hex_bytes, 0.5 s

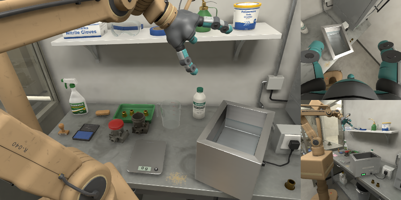R 130 175 562, 74 66 15, 20 0 -98, 130, tips 0 -75 120, 65 38 120, -65 38 120. Camera 1682, -4 52 85, 100 8 0

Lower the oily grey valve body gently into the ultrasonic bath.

49A3A887492F6F370834880088481A74F79A82A8B179A82A
